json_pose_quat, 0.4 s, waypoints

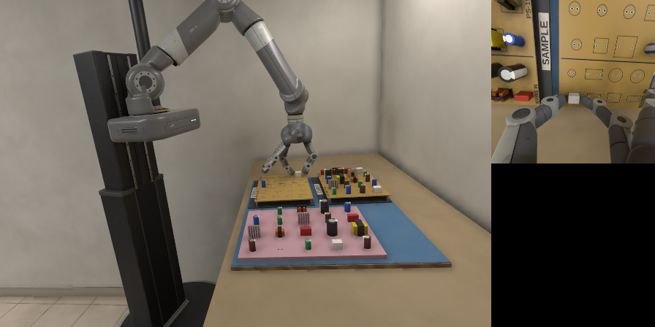R 517 221 64, 0 0 -100, -95 -30 0, 27, tips 0 -26 176, 30 124 157, 0 24 179, -30 124 157. Base. Camera 780 -785 381, -42 87 -26, 91 40 -10
{"arm": {"position": [0.517, 0.221, 0.064], "rotation": [0.001, -0.806, 0.592, 0.000], "gripper": 0.027, "thumb": [0.000, -0.026, 0.176], "index": [0.030, 0.124, 0.157], "middle": [0.000, 0.024, 0.179], "ring": [-0.030, 0.124, 0.157]}, "base": [0.000, 0.000, 0.000]}

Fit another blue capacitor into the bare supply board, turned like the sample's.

{"arm": {"position": [0.534, 0.200, 0.099], "rotation": [-0.002, -0.791, 0.612, 0.002], "gripper": 0.023, "thumb": [0.000, -0.024, 0.175], "index": [0.030, 0.124, 0.158], "middle": [0.000, 0.022, 0.178], "ring": [-0.030, 0.124, 0.158]}}
